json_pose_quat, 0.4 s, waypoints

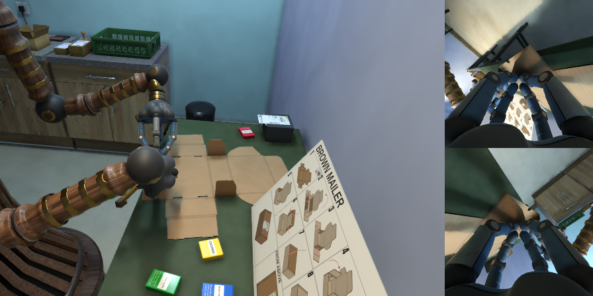R 561 -66 859, 0 72 -70, 0 70 72, 12, tips 0 -16 180, 16 0 179, 0 16 179, -16 0 179. L 561 73 859, 0 -72 -70, 0 70 -72, 12, tips 0 16 179, 16 -1 179, 0 -16 179, -16 -1 179. Base. Camera 631 -798 1453, 15 82 -55, 99 -13 6
{"right": {"position": [0.561, -0.066, 0.859], "rotation": [0.001, -0.001, -0.921, -0.390], "gripper": 0.012, "thumb": [0.000, -0.016, 0.180], "index": [0.016, 0.000, 0.179], "middle": [0.000, 0.016, 0.179], "ring": [-0.016, 0.000, 0.179]}, "left": {"position": [0.561, 0.073, 0.859], "rotation": [0.002, 0.000, -0.921, 0.389], "gripper": 0.012, "thumb": [0.000, 0.016, 0.179], "index": [0.016, -0.001, 0.179], "middle": [0.000, -0.016, 0.179], "ring": [-0.016, -0.001, 0.179]}, "base": [0.000, 0.000, 0.000]}

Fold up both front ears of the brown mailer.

{"right": {"position": [0.560, -0.050, 0.827], "gripper": 0.018, "thumb": [0.000, -0.021, 0.181], "index": [0.016, -0.001, 0.179], "ring": [-0.016, -0.001, 0.179]}, "left": {"position": [0.559, 0.057, 0.827], "rotation": [0.000, 0.001, -0.921, 0.390], "gripper": 0.014, "thumb": [0.000, 0.018, 0.180], "index": [0.016, 0.000, 0.179], "ring": [-0.016, 0.000, 0.179]}}
